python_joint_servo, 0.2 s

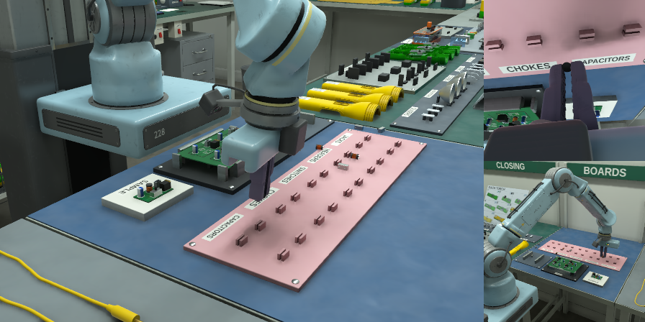R joints 21 47 -10 91 -9 56 -53, 545 -264 44, -10 0 -100, 10 -99 -1, 7. Torso joints 489. Base. Camera 839 -766 319, -50 78 -38, 84 54 0
arm.servo_j([0.372, 0.814, -0.171, 1.586, -0.161, 0.976, -0.925])
arm.gripper.move(0.007)
torso.move(0.489)
base.move(0.000, 0.000, 0.000)

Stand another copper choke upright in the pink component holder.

arm.servo_j([0.523, 0.756, 0.011, 1.699, -0.092, 0.742, -1.172])
arm.gripper.move(0.000)
